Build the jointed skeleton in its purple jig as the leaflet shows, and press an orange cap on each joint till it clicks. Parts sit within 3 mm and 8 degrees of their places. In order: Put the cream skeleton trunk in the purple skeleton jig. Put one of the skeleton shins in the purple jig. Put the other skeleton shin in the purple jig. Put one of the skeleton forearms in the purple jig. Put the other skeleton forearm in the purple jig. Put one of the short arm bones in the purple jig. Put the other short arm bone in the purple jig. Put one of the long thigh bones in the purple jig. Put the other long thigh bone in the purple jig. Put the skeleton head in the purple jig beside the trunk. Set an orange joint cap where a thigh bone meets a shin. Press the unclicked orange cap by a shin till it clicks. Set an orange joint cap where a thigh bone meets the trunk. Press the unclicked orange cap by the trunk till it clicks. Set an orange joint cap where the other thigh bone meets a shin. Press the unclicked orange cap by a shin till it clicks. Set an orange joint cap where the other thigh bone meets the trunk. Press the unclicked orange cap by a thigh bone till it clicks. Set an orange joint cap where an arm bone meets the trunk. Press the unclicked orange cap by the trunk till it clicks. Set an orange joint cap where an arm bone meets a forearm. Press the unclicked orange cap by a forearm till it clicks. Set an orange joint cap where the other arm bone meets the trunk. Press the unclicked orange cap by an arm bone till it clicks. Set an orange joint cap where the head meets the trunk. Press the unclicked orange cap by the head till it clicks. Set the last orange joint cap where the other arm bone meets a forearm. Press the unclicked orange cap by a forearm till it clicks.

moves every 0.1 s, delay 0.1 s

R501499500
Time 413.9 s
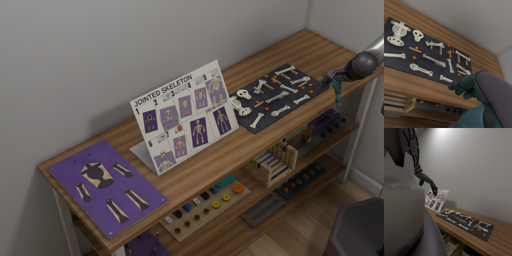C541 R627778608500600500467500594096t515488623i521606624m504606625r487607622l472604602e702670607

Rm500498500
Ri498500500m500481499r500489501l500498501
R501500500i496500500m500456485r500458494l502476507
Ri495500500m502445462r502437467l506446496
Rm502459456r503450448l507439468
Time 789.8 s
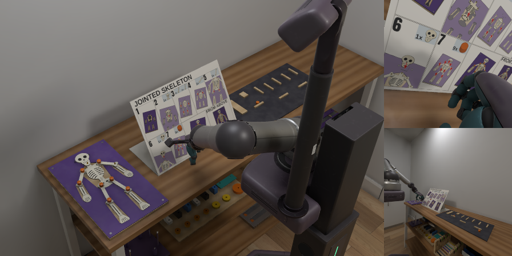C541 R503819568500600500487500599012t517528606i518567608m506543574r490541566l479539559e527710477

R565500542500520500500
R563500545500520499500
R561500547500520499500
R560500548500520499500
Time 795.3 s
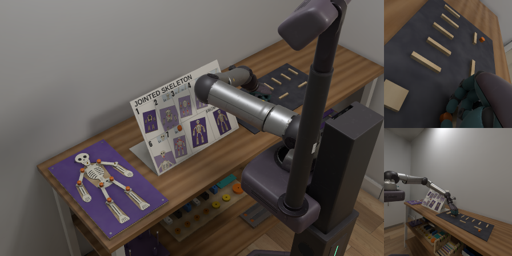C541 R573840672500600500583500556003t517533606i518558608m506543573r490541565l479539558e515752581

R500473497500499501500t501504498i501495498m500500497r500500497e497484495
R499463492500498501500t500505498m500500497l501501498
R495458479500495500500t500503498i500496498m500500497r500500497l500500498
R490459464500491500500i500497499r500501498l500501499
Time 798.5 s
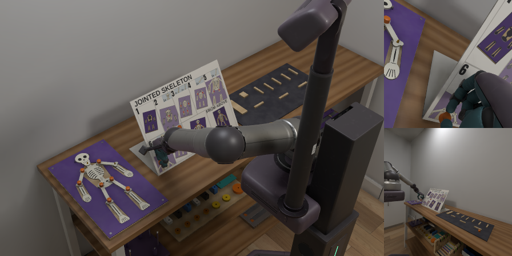C541 R470821562500600500458500591003t517533607i518558608m507543568r490542560l479540555e521718477

R429500491500480500500e479510523
R428499498500481501500i501496498e475510531
R429499507499481501500t500503498m500501499e472510540
R430499516499481501500i501495498r500500499l500500499
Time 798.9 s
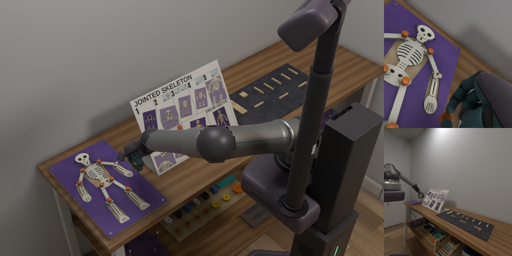C541 R447821558501600500439500579003t517533607i518558608m507543568r490542560l479540555e515721483

R433499525499481501500t500504498m500501498r500500498
R435499532500481501500i501494497m500500498r500501498l500501498
R437500536500483501500m500500498r500501498
R441502536500484501500m500500498
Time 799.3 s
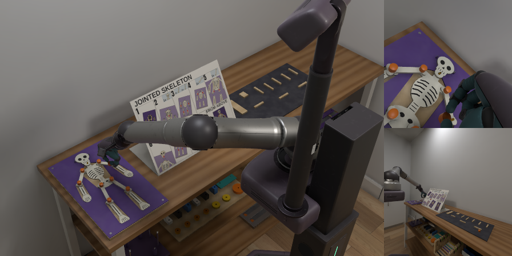C541 R424822564501600500424501565003t517533607i518558609m507545566r490542558l478541553e505725500

R449508532500488501500l501500499
R459514526500492502500
R474519517
R486520510
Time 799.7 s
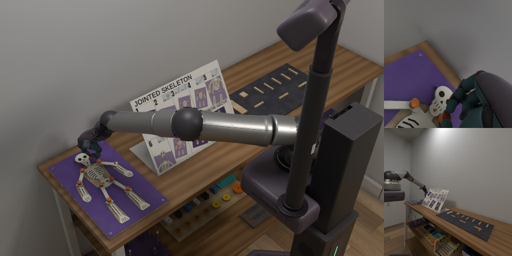C541 R406824575501600500415501552003t517533607i518558609m507545564r490542557l479541552e498736518

R495514505
Rt500503499i500496498
R501502501t500502499m500500502r500500501l500500501
Rm500500503r500499502l500499502
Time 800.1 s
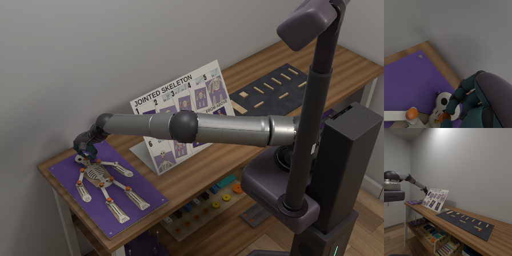C541 R402829577500600500414500551003t517533607i518558608m507545564r490542557l479541552e497743523

Rt500503498
Rr500499502
hold
hold
R502498500
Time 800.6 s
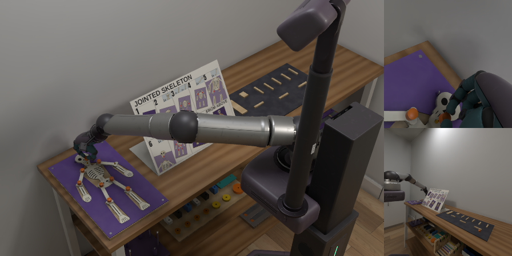C541 R402829577499600500414499551003t517533607i518558608m507544567r490541560l478540554e497743523

hold
hold
Rm500499501l501500501
R502499500
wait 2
R501501500501500500500e499508497
R501504500503499500500
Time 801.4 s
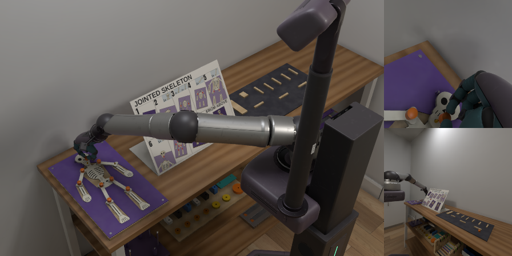C541 R402829577499600500414499552003t517533607i518558608m507543568r490541560l479540555e497742523

R501509500
R501511500503500501500
R502511500
R502509500
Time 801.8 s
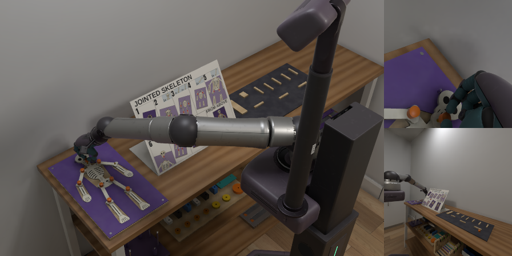C541 R402832578499600503414498551003t517533607i518558608m507543568r490541560l479540555e497745522

R501505500501500500500
R501502500
hold
hold
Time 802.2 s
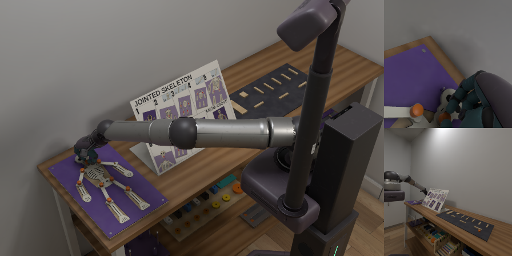C541 R402834578499600504414497551003t517533607i518558608m507543568r490541560l479540555e497747521

Rt500502499i500497499
Rt500501500i500499500
Rt500499500i500501500
Rt500496500i500503500
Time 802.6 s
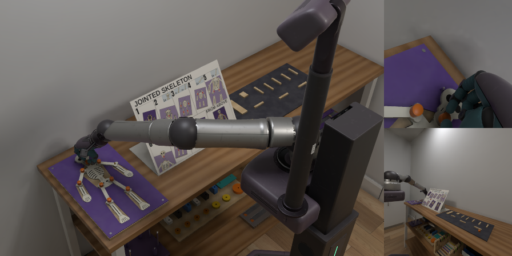C541 R402834578499600504414497551003t517533607i518558609m507543568r490541560l479540555e497747521

Rt500494500i499506500
Rt500497500i499506500m500500503r500500502l500500502
Ri499504499m500500505r500500503l500499504
Rm500500505r500500503
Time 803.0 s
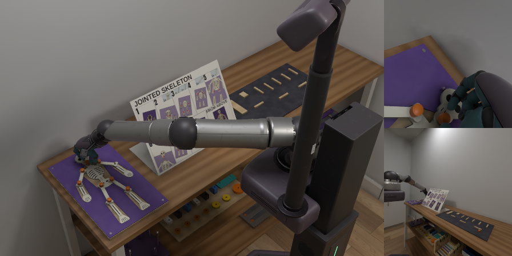C541 R402834578499600504414497551011t517528607i517564609m507543569r490541561l479540556e497747521

Ri500500499r500500502
Rt500501500m500500502r500500502l500500501
R502498500l500500501
hold
Rr500499501
R501496500499500500500
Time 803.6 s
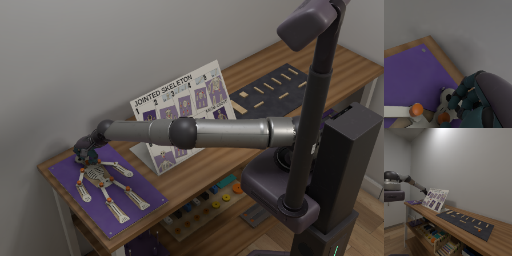C541 R402834578499600504414497551010t517530607i518565608m507543574r490541565l478539559e497747521

R501494500498500500500
R501493500497500500500
R502493501497500499500
hold
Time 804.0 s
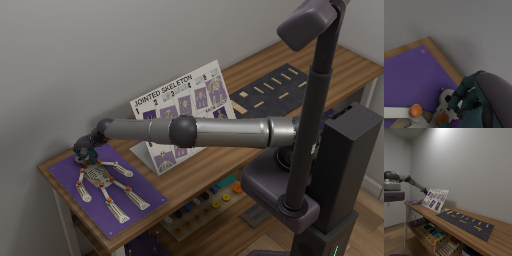C541 R402833578499600502414498551009t517530607i518565608m507543574r490540566l478539559e497746522

R502497500498500500500
hold
hold
hold
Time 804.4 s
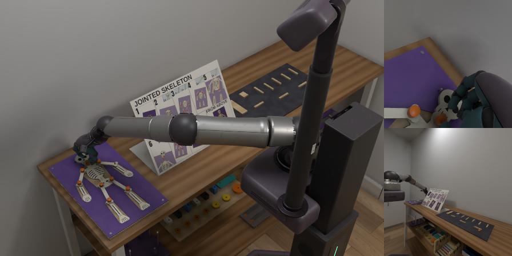C541 R402832578500600500414500551009t517530607i518565608m507543574r490540566l478539559e497745523

Rt500505499i500495500
R502499501
Rt500504500i500495500
R502500501i500495500
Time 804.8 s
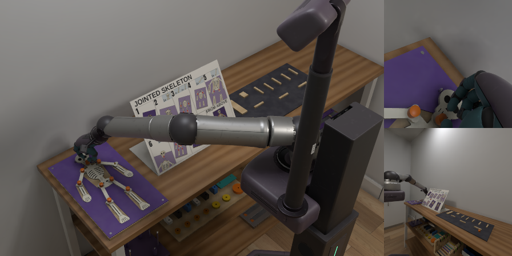C541 R402832578500600500414500551003t517534606i518561608m507543574r490540566l478539559e497745523

R501500500t500501500i501495500
Rt500501500i500495500
R501500500t500502500i501495500
R502500500t500503500i500495500
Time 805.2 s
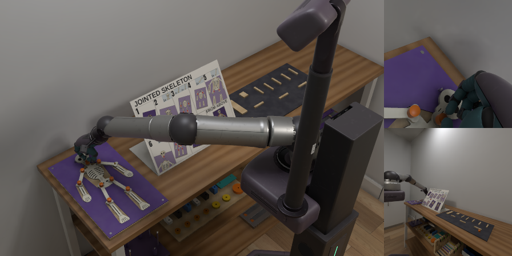C541 R402832578500600500414500551000t517535606i519555608m507543574r490540566l478539559e497745524

R502501500t500504500
R502501500i500498500
R501503499t500504500
R501506499t500505499
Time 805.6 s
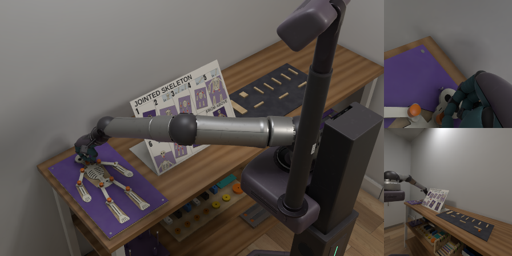C541 R402833578500600500414500551000t517539607i519552609m507543574r490540566l478539559e497746524

R502509499t501505496i501494496m500500499r500500499
R503512500t501502498i501497498m500500497r500500497l501500497
R504516500500500499500t502509494i502491494
R504519500t502516490i503485490m500500497r500500497
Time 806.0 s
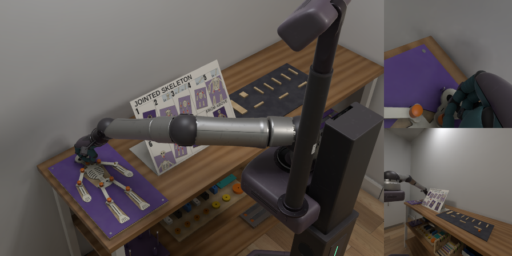C541 R402834578499600500414499551000t517540605i520551606m507543572r490540564l479539558e496747524

R505520500t503520487i504482487m500500497r500500497l500500498
R505520500t503520488i504482488m500500497l500500498
R506517500m500500497r500500497l500501498
R505513501m500500497r500500497l501501498
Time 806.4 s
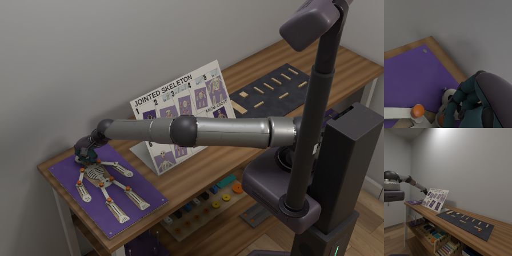C541 R401835578499600500414499551000t517540604i520551605m507543568r490540561l479539555e496748524

R505507501m500500497l501501498
R504501501m500500497r500501498l500501498
R504496501
R504491501m500501498l500501499
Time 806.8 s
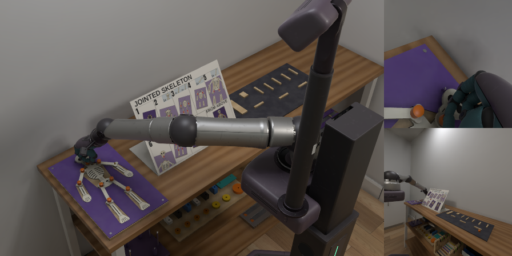C541 R401835578500600500414500551000t517541605i519551606m507543565r491540558l479541552e496748524

R504488501r499501499l500501499
R503487500i504482486
R501490499t504520486m500501499r499501499
Rr500502499
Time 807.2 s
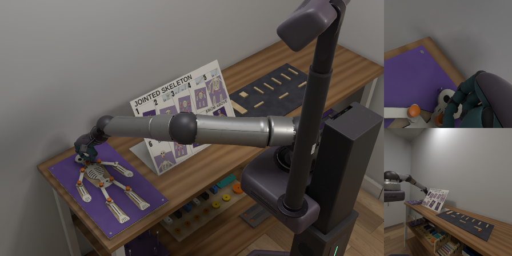C541 R402832578500600500414500551000t517541606i519550607m507544563r490541557l478542551e497745524

R501497500
hold
hold
R502490500t503517488i503485488m500500501r500500501
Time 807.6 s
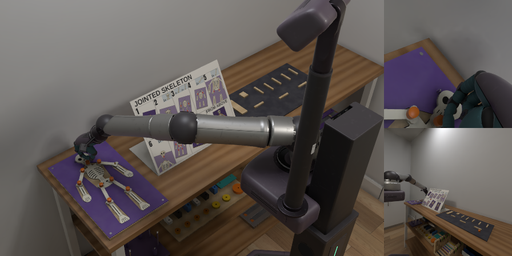C541 R402831578500600500414500551000t517541606i520550607m507545562r490543556l478542551e497744524

R504480499t501505494i501497495m499499505r500498503l500499501e502490493
R513470493500501500500t500491500i498512500m499498510r500497506l501499504
R525466487500502500500t500486500i498517501m500500508r500498508l501498505
R541472477500504500500m500501504l500499504
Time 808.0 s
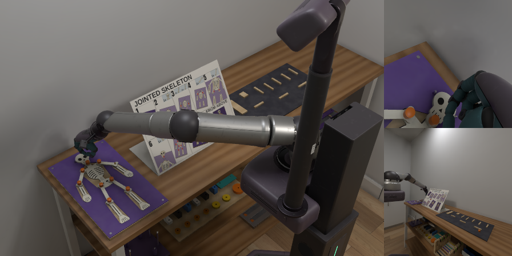C541 R404825577500600500414500551000t517538605i519556606m506543570r490540560l479541554e497741522

R554481470500507500500t500492501m500500502r500500504
R563490465500510500500m500499503l500500502
R567495464500512500500e528463447
R568498463500513500500m500500501l500500502e530472445
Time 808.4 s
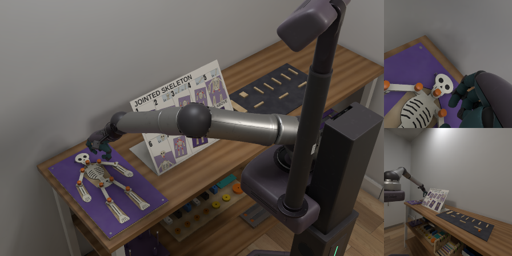C541 R420819568500600500419500558014t517527606i518567608m506543574r490540566l478540557e503724509

R569499465500513500500t500501500i500499500
R571499469500514499500
R573499474500514499500l501499501
R574500482500514499500
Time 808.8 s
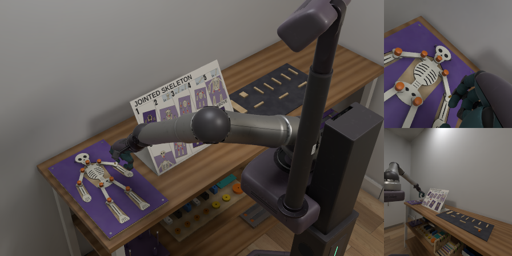C541 R442819556499600500428500569013t517527606i518567608m506544574r490540566l478540559e514714493

R575499490501514500500
R576499499500514500500
R576499507500514500500
R575500516500514499500
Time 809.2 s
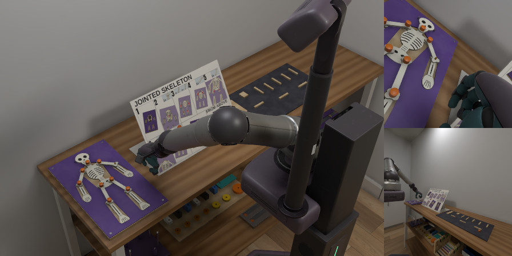C541 R466819553499600500440500580013t517527606i518567608m506544574r490540566l479539560e524707484

R574501522500514499500
R572501529500514499500e506461554
R570500534500514499500e504462568
R567500539500513500500e504468572
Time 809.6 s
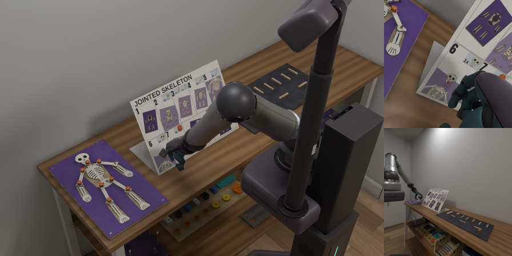C541 R489819560500600500453500588013t517527606i518567608m506544574r490540566l479539560e528695493

R565500542500513500500e504477568
R563500544500513500500e505484564
R561500545500514500500e506488562
R561499546500514500500e508491561
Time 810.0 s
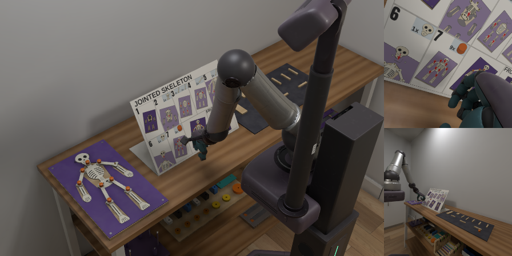C541 R509819574500600500466500594013t517527606i518567608m506544574r490540566l479539560e530686516

R561499546500514500500
R561499546500514500500
R561500546500514500500
R561500547500514500500
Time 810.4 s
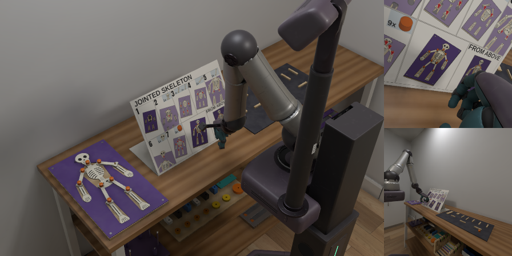C541 R528819589500600500481500598013t517527606i518567608m506544574r490540566l479539560e533683536

R561500547500514500500
R562500547500513500500
R562500547500513500500
R561500547500514500500
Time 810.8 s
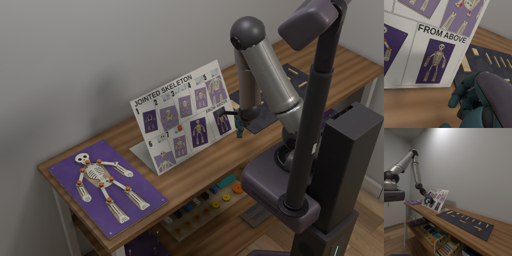C541 R547819604500600500496500600013t517527606i518567608m506544574r490540566l479539560e540683554

R560501548500514500500
R560501548501514500500
R559502549501514500500
R558502550501514500500
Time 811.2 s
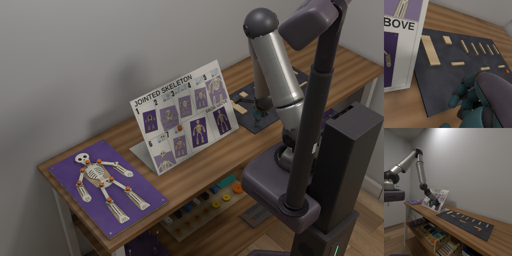C541 R566820620499600500512500599013t517527606i518567608m506544574r490540566l479539560e551684569

R557503551500514500500
R556504552500514499500
R555505553500514499500
R554505553500514499500
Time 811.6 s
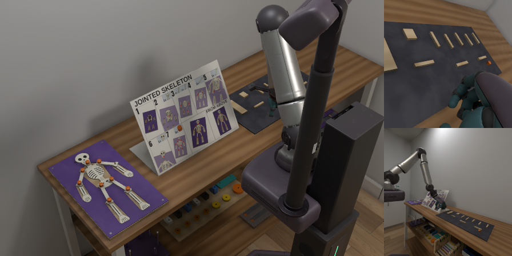C541 R584821637499600500527501596013t517527606i518567608m506544574r490540566l479539560e561688580

R553506554501514500500
R552506554501513500500
R551507555501513500500
R549508556500513500500
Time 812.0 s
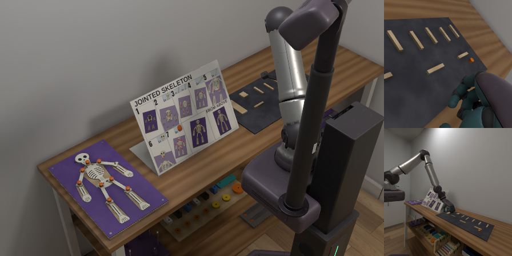C541 R601823655499600500541500591013t517527606i518567608m506544574r490540566l479539560e569694589

R548509557500514500500
R547509557501514500500
R546509557501514499500
R546509557501512499500
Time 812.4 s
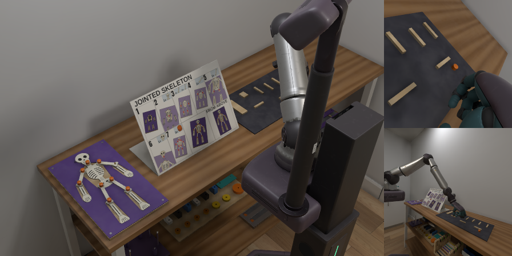C541 R616826674499600500555501584013t517527606i518567608m506544574r490540566l479539560e576705599

R544509556501511499500
R540509551501508500500
R534507544501506500500
R526505535
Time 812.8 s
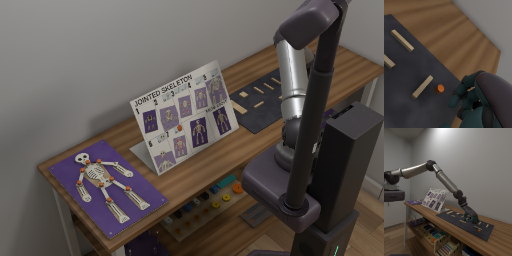C541 R630829691499600500564501577013t517527606i518567608m506544574r490540566l479539560e581720608

R519503526
R512502515
hold
hold
